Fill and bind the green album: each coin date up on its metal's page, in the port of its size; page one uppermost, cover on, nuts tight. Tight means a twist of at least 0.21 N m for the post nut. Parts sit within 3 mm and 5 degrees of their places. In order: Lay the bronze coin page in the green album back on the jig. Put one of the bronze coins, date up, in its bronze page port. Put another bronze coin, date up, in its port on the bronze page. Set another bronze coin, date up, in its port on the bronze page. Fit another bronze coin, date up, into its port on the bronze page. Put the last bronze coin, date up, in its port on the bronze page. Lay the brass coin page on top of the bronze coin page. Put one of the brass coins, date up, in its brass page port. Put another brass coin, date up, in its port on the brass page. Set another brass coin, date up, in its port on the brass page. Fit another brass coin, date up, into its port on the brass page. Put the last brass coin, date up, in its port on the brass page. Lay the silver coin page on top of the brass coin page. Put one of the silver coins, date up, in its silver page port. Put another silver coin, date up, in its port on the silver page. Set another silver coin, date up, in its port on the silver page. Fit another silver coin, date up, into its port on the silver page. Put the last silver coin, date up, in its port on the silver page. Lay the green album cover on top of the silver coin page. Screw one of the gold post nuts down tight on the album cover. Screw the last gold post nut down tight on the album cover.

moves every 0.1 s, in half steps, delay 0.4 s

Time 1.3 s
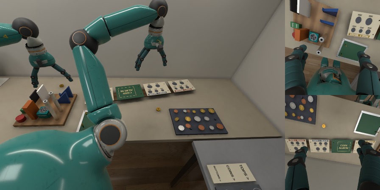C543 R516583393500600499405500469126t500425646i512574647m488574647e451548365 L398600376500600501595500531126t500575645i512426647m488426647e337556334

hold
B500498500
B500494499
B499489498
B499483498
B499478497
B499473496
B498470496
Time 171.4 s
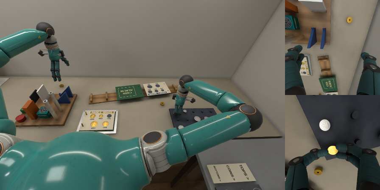C543 R563658384500600498480498402016t500482629i512515630m488516630e592585318 L385615419500600500494500600126t500583640i512418642m488418642e357571352

R395492486
R392494485e482518561
R392498485e475520569
R392498485e465518576
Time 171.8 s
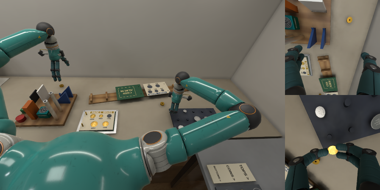C543 R554652383500600498480498402016t500482629i512515630m488516631e592585320 L385615419500600500494500600126t500583640i512418642m488418642e357571352

R392500485e459524581
R392500485e450526583
R392500485e440522584
R392502483e429520583
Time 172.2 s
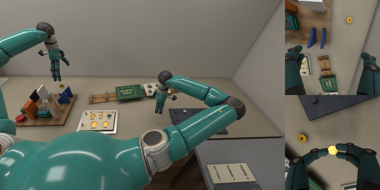C543 R531651380501600498480498402016t500482629i512515630m488516631e588590333 L385615419500600500494500600126t500583640i512418642m488418642e357571352

R392498485e418514579
R392502485e411514575
R392502485e405510567
R393504484
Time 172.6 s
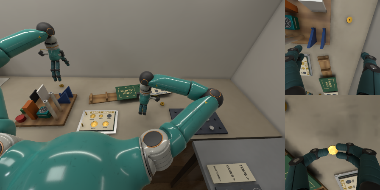C543 R508651376500600498480498402016t500482629i512515630m488516631e577595351 L385616419500600500494500600126t500583640i512418642m488418642e357571352

R398506486
R406510486
R421514489i500496498m500498500
R440520492
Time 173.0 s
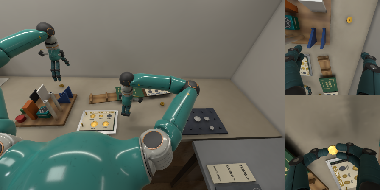C543 R484651373500600497480497402016t500482629i512515630m488516631e558597368 L385615419500600500494500600126t500583640i512418642m488418642e357571352

R465522496
R486520499
hold
hold
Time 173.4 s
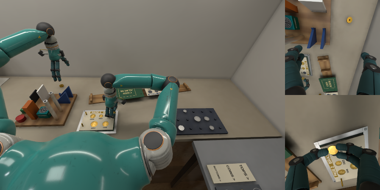C543 R464653370501600497480497402016t500482629i512515630m488516631e538600376 L385615419500600500494500600126t500583640i512418642m488418642e357571352

hold
hold
R500502500
hold
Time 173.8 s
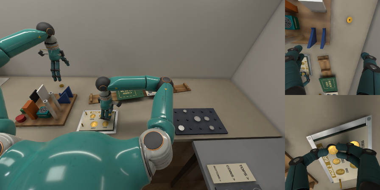C543 R459657370500600497480497402016t500482629i512515630m488516631e533602378 L385615419500600500494500600126t500583640i512418642m488418642e357571352

R500500500
hold
hold
R500504503501500502500
R498508507
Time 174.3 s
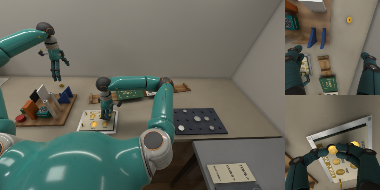C543 R459657370500600497480497402016t500482629i512515630m488516631e534602378 L385615419500600500494500600126t500583640i512418642m488418642e356571352

R500508506
R500506503
R498506501
Rt500503498i500497498
Rt500501500i500499500m500499500
